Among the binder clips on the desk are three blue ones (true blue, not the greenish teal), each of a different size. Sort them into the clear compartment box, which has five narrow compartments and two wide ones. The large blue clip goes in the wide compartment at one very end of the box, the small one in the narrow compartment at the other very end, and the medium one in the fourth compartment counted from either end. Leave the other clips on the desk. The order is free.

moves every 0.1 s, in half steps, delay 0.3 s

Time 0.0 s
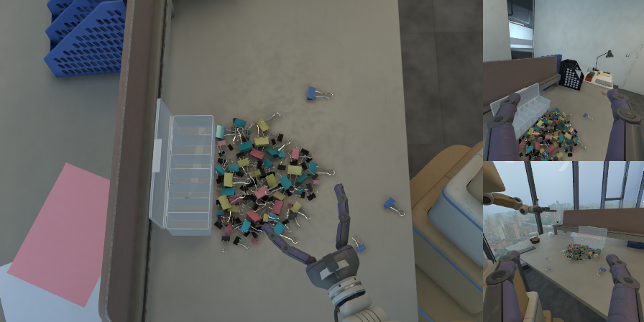C569 R611808445422507437438512578126t500426646i500574647e710774468 L508797337458507591589481542126t500575646i500426647e589766277

R502498501 L502498501
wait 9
R502502499 L502500499
R502510499e499516498 L502510499e499514502
R500522500e499532496 L502522501e499532502
R500536500e499544496 L502534501e501544504
R502546501e497546497 L502544501e497546503
R502550501e495546496 L501548498e495544503
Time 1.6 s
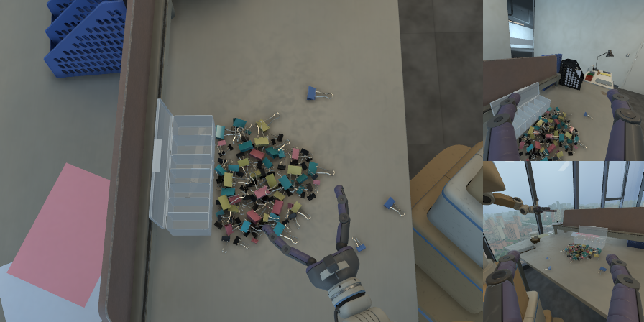C569 R611811445422507437438512578126t500426646i500574647e709777467 L508800337458507591589481542126t500575646i500426647e589769277

R502546501e495544496 L501546498e495544503
R502538499e499542498 L502538501e499542502
R502536499e501542498 L502536501e502542501
R502540501e499542498 L502540499e499542502
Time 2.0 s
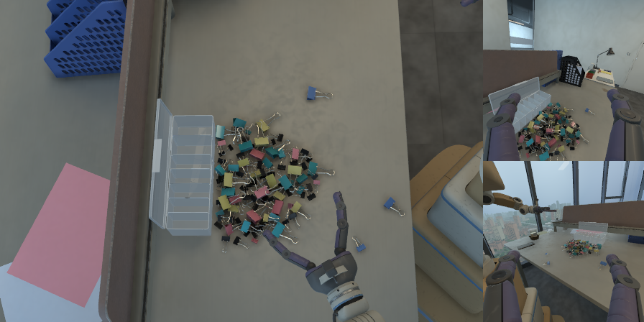C569 R611822445422507437438512578126t500426646i500574647e708787467 L508811336458507591589481542126t500575646i500426647e589779278

R500538500e499542498 L502538499e499542502
R500534500e501540498 L502534501e500540500
R502536499e501540498 L502534501e500540500
R502540499e499542498 L502538501e499542502
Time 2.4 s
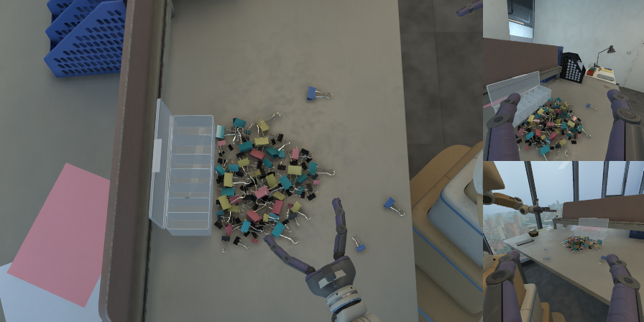C569 R611831445422507437438512578126t500426646i500574647e708797466 L508820336458507591589481542126t500575646i500426647e589789278

R502536501e501540498 L500536500e499540502
R502536501e500540500 L501536498e499540502
R502538501e501540498 L502536499e499540502
R502534501e501542498 L502534501e501540502
